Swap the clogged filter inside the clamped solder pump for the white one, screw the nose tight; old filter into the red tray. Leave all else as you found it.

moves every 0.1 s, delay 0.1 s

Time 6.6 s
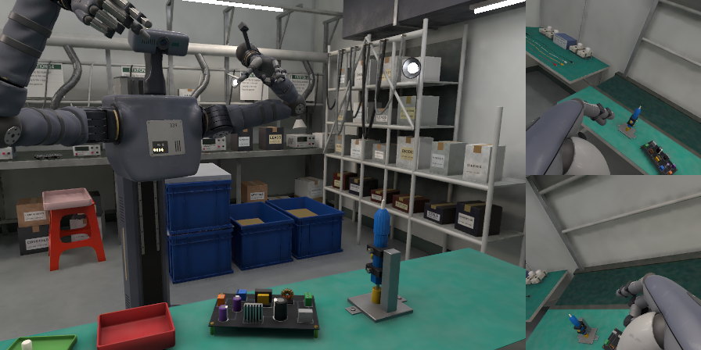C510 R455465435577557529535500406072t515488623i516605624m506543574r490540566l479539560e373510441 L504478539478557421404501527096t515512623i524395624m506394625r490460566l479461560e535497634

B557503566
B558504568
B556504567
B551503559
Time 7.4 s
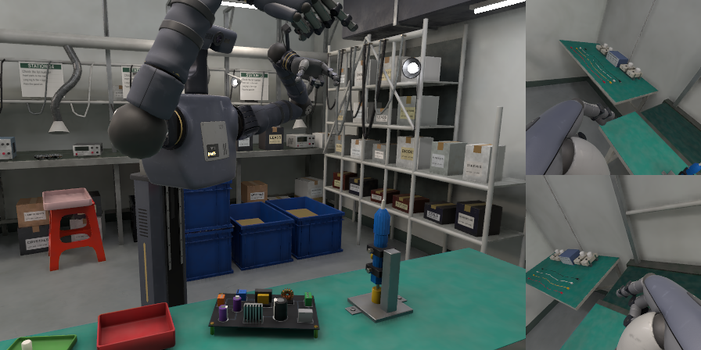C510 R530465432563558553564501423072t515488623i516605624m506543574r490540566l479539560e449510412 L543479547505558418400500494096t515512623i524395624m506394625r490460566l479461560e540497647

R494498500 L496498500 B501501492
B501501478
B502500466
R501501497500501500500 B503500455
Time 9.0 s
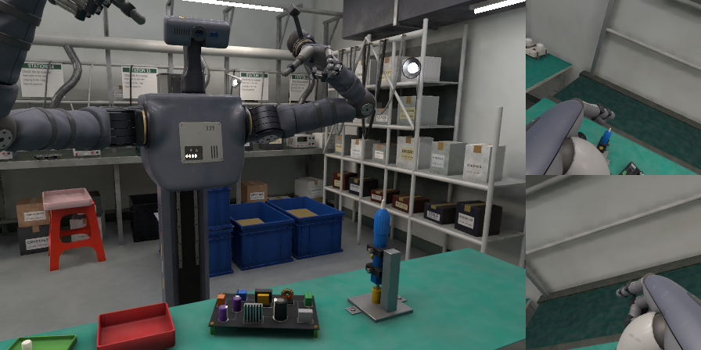C510 R446465397582557504505500400072t515488623i516605624m506543574r490540566l479539560e369510428 L525478481455558431416500555096t515512623i524395624m506394625r490460566l479461560e582496562

R502499501 L501500502 B501501484
L502500502
hold
hold
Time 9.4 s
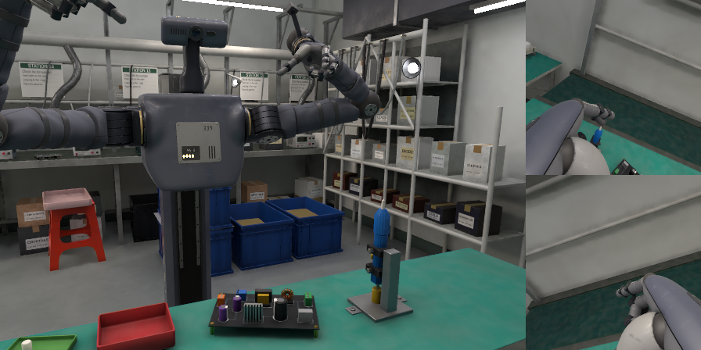C510 R442465397582557502502500400072t515488623i516605624m506543574r490540566l479539560e366510430 L523478479453557433418500557096t515512623i524395624m506394625r490460566l479461560e583497559

R500500500
hold
hold
hold
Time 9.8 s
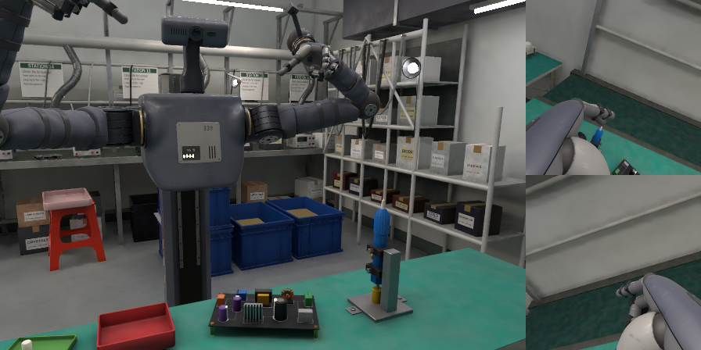C510 R442465397582557502502500400072t515488623i516605624m506543574r490540566l479539560e366510430 L523478479453557433418500557096t515512623i524395624m506394625r490460566l479461560e583497559

R507506501501499501500t500506502i500494502 L505502494502502498500t500494501i500510501m500507500 B500500500
R515514502503498502500t500512501i500489501 L511505486504504495500t500488501i500515501m500512500
R526523502504496504500i500488501 L518509477507506493500t500488501i500514500m500512500
R534530502505495505500t500511500i500489500 L523512471509508491500t500487500i500511500m500512500
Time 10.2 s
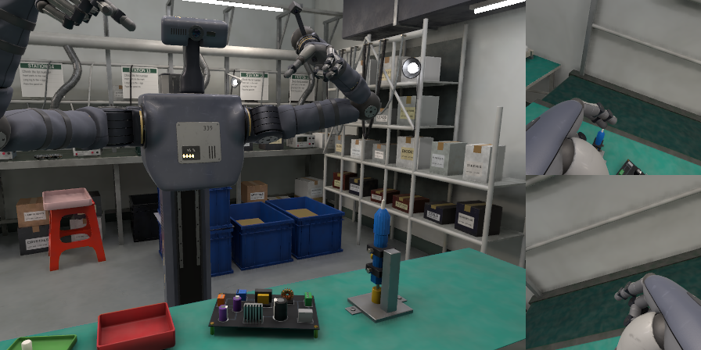C510 R448471398580560507505504400056t515498625i516594626m506543574r490540566l479539560e369511429 L528481474454564439421502562080t515502624i524409625m506404625r490460566l479461560e583498557

R537533502505495504500t500511500i500488500 L525515467510509489500t500488500i500512500m500512500
R538535503505495503500t500513500i500488500 L525518466510509488500t500487500i500512500m500512500
R538535503504495502500t500512500i500489500 L524521466509509488500t500488500i500505500m500512500
R539534503503495502500t500511500i500488500 L523523466509509488500t500496500i500504500m500505500
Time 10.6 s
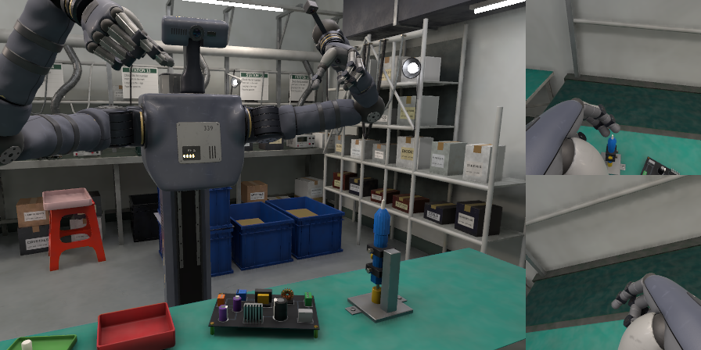C510 R465486399576563517513511401035t515512625i516581625m506543574r490540566l479539560e377517427 L539489460459580457432504573052t515487624i524422625m506419625r490460566l479461560e584500549

R539535504503496501500t500510500i500490500 L522525466510509488500t500497500m500505500e499499478
R538535504502496500500t500509500i500495500 L521527466510509488500t500501500i500501500m500501500
R537535504501496500500t500501499i500496499e522521499 L519529467509509487500t500490499i499505499m500506499r500500498l500500499
R537535505501496500500t501514497i501481496m500500498r500501498l500501498 L517531468509509487500t500498500i500501500m500501500r500500499l501500500
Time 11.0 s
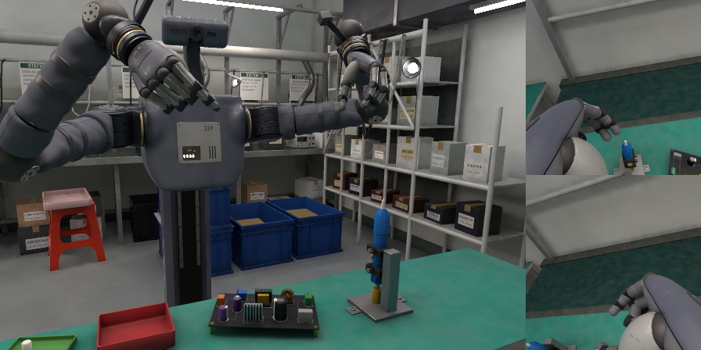C510 R482502401574563524519515403021t515522624i516572625m506543574r490540566l479539560e386526426 L549502445470592475444504583045t515484624i524424625m506423625r490460566l479461559e583501538

R538536506500495499500t500503499i500496499m500501500r500501500l501500500 L515533468509508487500t500491499i500505500m500505499l500500499
R538536506499495498500t501517496i501486496m500500498r500500498l500500499 L512535468509508486500t500502500i500498500m500498500r500500501l500500501
R537536506499496497500t499495502i499510502m500500502r500500501l500500501 L508537469509508486500
R536536507498496496500i499508502m500500501 L504540470508507487500
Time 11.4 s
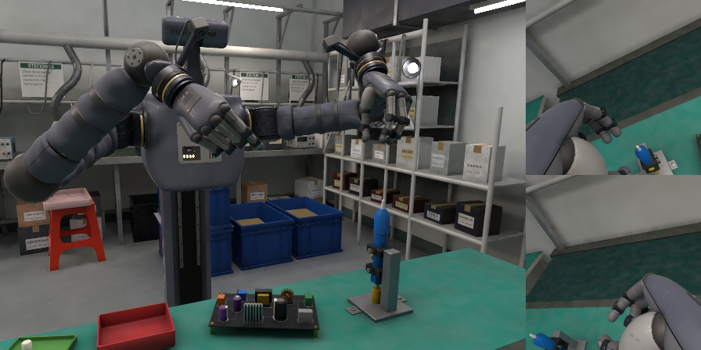C510 R499518404573562529527514405004t516533622i516560623m506543573r490540565l478539559e394535427 L555518432487599492456501590041t515480624i523425625m506425625r490460566l478461560e581503525

R536536508497495496500 L501542476506505489500e494508479
R536536508496495496500 L500541483504503492500e496509486
R535533508496496495500t500499500 L499533491502502496500e498508493
R532530507495496494500 L499522496501501498500
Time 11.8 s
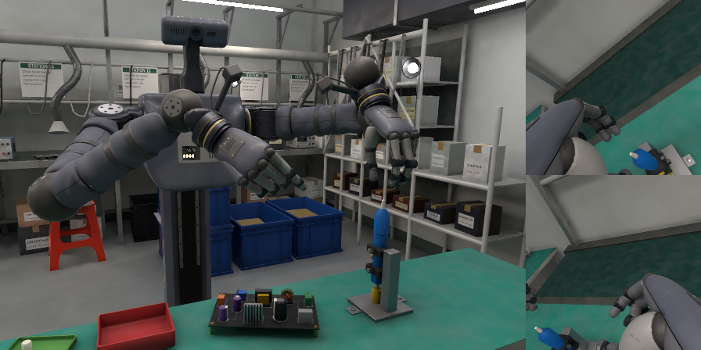C510 R515534407575559532534507406018t515524625i515570625m506544574r490540566l478539559e402545430 L555535424499600500462500592043t515482624i523424625m506423625r490460566l478461560e579506518

R524523506495496495500 L500511499
R516515504497498496500
R507508501
hold
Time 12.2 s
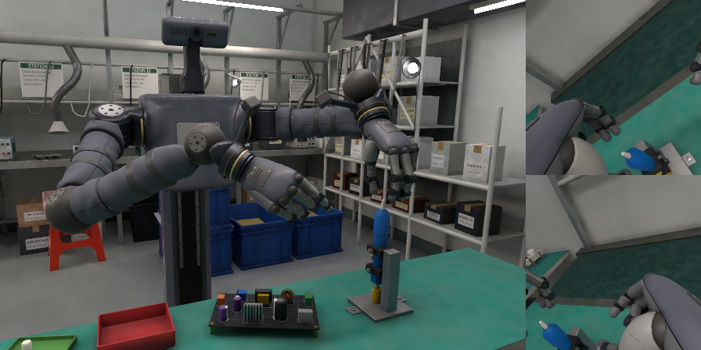C510 R523541409577556532538500408018t515524625i515570625m506544574r490540566l478539559e406550433 L555538423500600500462500592043t515482624i523424625m506423625r490460566l478461560e579507518

R500500500500500500500
hold
L500501500t500497500i500503500m500503500
L500507500t500495500i500502500m500502500r500500499l501500499
L500514500t501482497i500508499m500508498r500500498l501499498
L500521500t500497500i500501500m500501500r500499500l501500500
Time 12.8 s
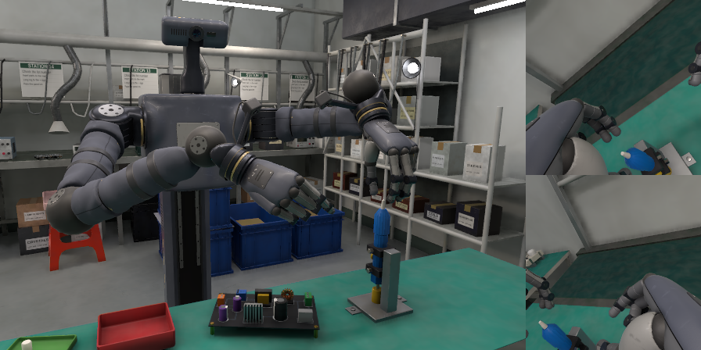C510 R523541409577556532538500408018t515524625i515570625m506544574r490540566l478539560e406550433 L555540423500600500462500592038t515478624i523426625m506426625r490460566l479461559e579509518

L500526499t501486497i499508499m500508498r500499498l500500499
L500523499t499509502i500498501m500498502r500500501l500500501
L500518500t500505501i501501501m500501501
L500518500t500506502i501502501m500502502
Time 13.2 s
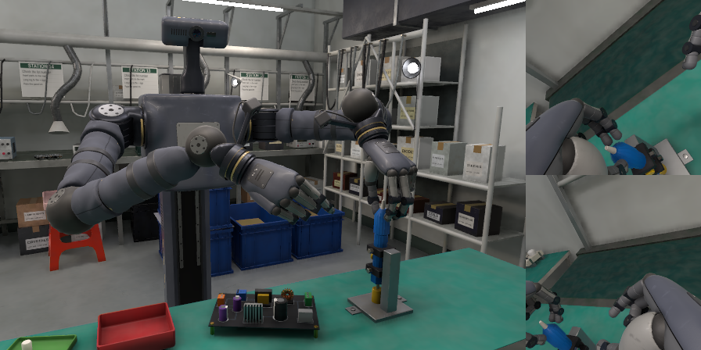C510 R523541409577556532538500408018t515524625i515570625m506544574r490540566l478539560e406550433 L555548423500600500462500592027t515472623i523430625m506430625r490460565l479461559e579513519

L501514498
R500500500 Li500506500m500505500
Li500506500m501506500
Li500506500m501506500
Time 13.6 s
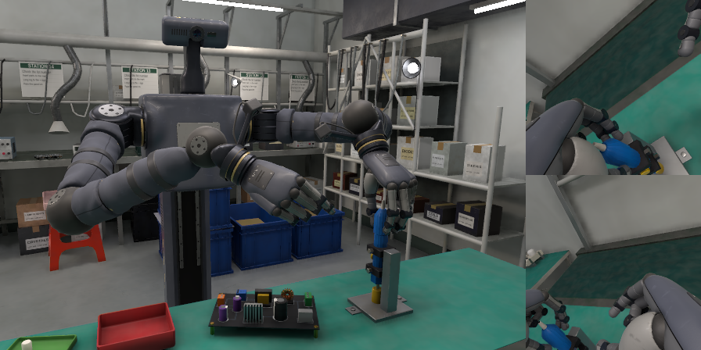C510 R523541409577556532538500408018t515524625i515570625m506544574r490540566l478539559e406550433 L555554423500600501462500592028t515477625i524434626m506434626r490460566l479461560e579514519

Li500501500m500503500
Lt501488497i499506498m499505497r500500499l500500499
Lt502473492i498512495m499511494r500500497l500500497
L499500501500499500500t504461484i497519492m499517491
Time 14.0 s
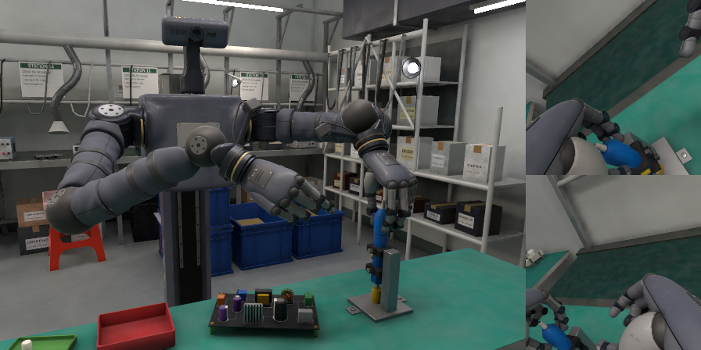C510 R523541409577556532538500408018t515524625i515570625m506544574r490540566l478539559e406550433 L555553423500600500462500592023t515475624i524437626m506437625r490460566l479461559e579514519

L499499501499498500500t505461482i497521491m499519490r500500497l501499497
L499499500500495500500t506461482i496522491r500500497l501499498
L500499500500487500500t506462483m500519491l501499498
L500499500500478500500r500500497l500500498
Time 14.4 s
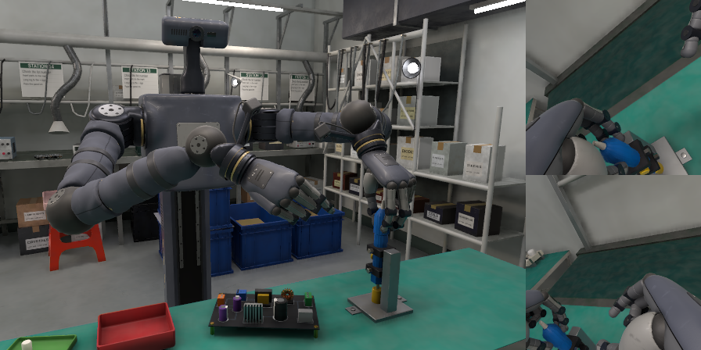C510 R523541409577556532538500408018t515524625i515570625m506544574r490540566l478539560e406550433 L555554423500600500456500590019t513472624i525437625m504438624r490460562l479460555e579514518

L500499500500469500500t509462483l500500498e491494479
L500499500500462500500m499520490r500499497l500500498
L500499501500459500500t514462483i496520492l500499498
L501499502501462500500
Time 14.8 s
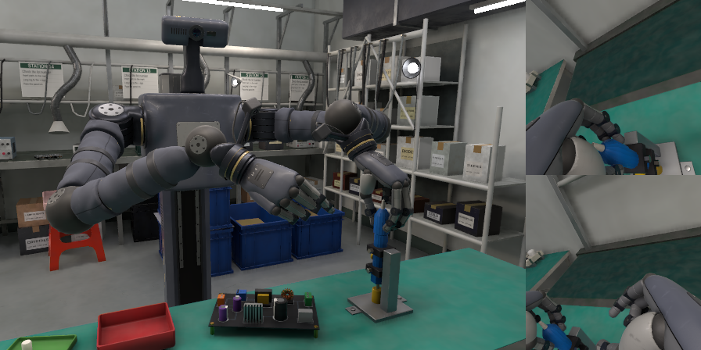C510 R523541409577556532538500408018t515524625i515570625m506544574r490540566l478539560e406550433 L555554422500600499419500558018t506471623i524440625m506437625r490459559l479460553e573513507

L501499502501470500500t518462482m500522489r500499498l500499498
L500499502500479500500e490498484
L499499501500490500500t511464484i497519492m499518491
Lt509460481i497521491m495520489r499499499
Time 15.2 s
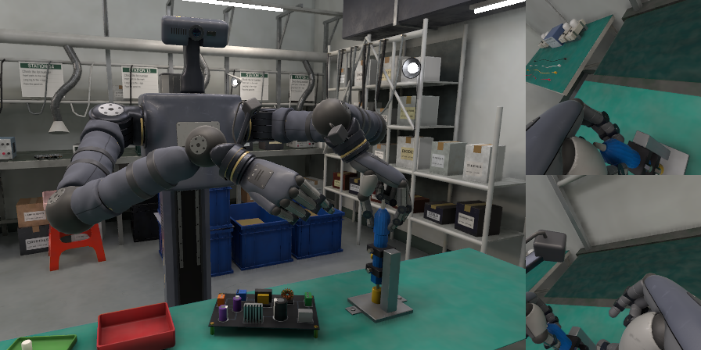C510 R523541409577556532538500408018t515524625i515570625m506544574r490540566l478539559e406550433 L556553423500600500402500522021t515474624i524438625m510438625r490458556l478458551e569513500

Lm496519490
Lr500499499
R499500499e500501500 L498499497500498500500t505465485i495519492m497516492e498496497
R499500499e501503501 L498500497500491500500t504470489i495516494m497513494r500499500e494489492
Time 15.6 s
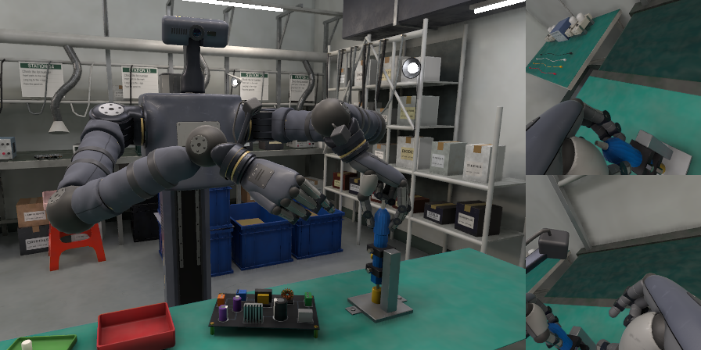C510 R523541409577556532538500408018t515524625i515570625m506544574r490540566l478539559e406550433 L556553424500600500402500520020t517473624i526438626m508439625r490458556l478458551e568512500

L498500497500482500500t504474491i496514495m498511495e488482486
R500500500 L499500498500472501500t504477493i498513496m499510496e483477482
L500500498499469501500t503486496i499508497m500506497e480474481
L499500498499474500500t501497500i500502500m500501500e481479483
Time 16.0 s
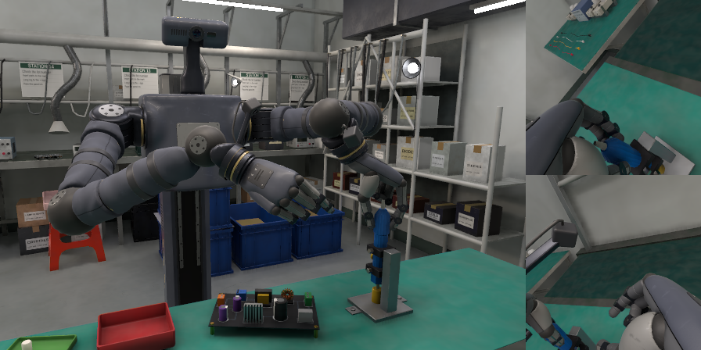C510 R523541409577556532538500408018t515524625i515570625m506544574r490540566l478539560e406551433 L555553424500600500401500487021t516473624i524437626m506439625r490457556l478458551e562503493

L499499498500486500500t501501500i500499500m500499500e487482491
L500499498500507500500t501502500i500498500m500498500e498479503
L500500499500526501500t501503499i499497499m500497499e510479516
L500500499500542501500t501505500i499494500m501494500r500501501l500501501
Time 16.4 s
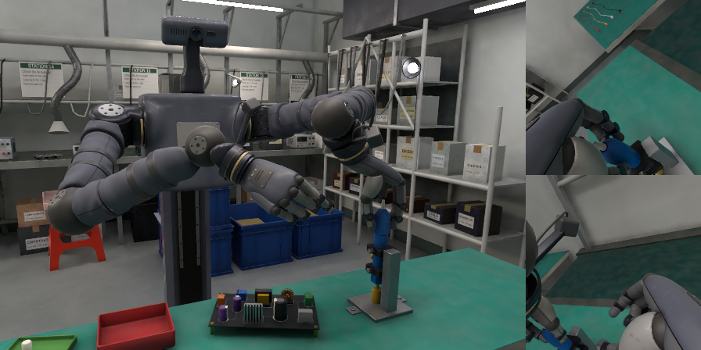C510 R523541409577556532538500408018t515524625i515570625m506544574r490540566l478539560e406551433 L555553423501600500402501481025t516475624i524434626m505436625r490457556l478458551e561494494

L500500499500552501500t500505500i500493500m501491500r500500503
L500500500500555501500t499502500i500495500m501494500r500501505l500501504
L500500501500555500500t499500500i500498500r500503505l501501503
L500500501499555500500r500502506l501501506e524507542
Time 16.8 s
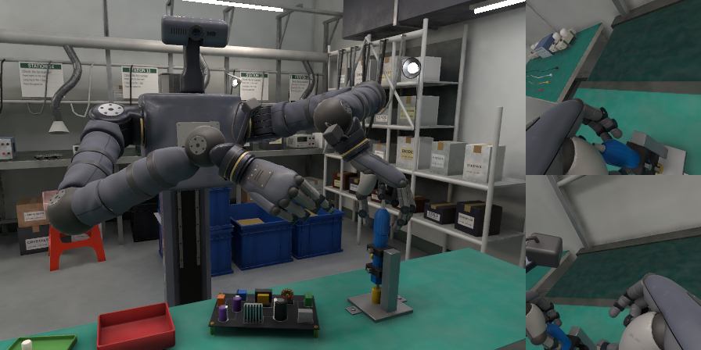C510 R523541409577556532538500408018t515524625i515570625m506544574r490540566l478539559e406551433 L555553423500600501416499554037t516480624i524428626m506428625r490458560l478460553e573495510

L499500500499554501500
L499500500500549501500r500499503l500501504
L500500500499544500500r500500502l500500502
L501500500499541501500
